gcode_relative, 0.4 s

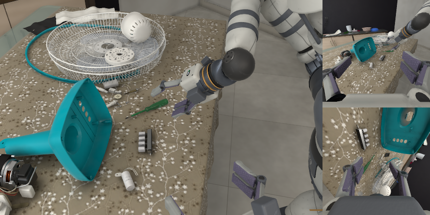R 462 -51 149, 70 -19 -69, 72 10 69, 70. L 339 262 241, 65 -75 -14, -76 -65 -4, 120. Camera 340 570 658, 17 -75 -64, -98 -22 0

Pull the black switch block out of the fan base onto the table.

M2
